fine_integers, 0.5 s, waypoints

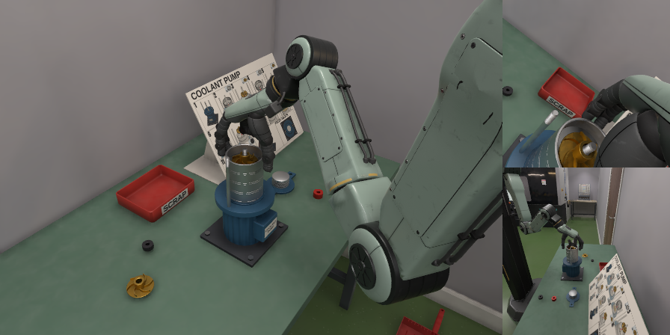R 515 -185 236, 0 0 -100, 100 7 0, 95, tips 20 -1 149, 31 113 150, 8 113 150, -13 48 79. Camera 85 327 678, 51 -63 -58, -77 -63 1
51533,-18518,23591,-21433,-22935,25,9488,1950,-106,14875,3112,11291,15011,845,11292,14989,-1338,4817,7937

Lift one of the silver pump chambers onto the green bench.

51627,-18498,23591,-21436,-22944,18,8443,1958,516,14876,3108,10741,15010,843,10669,14988,-1341,4876,7907
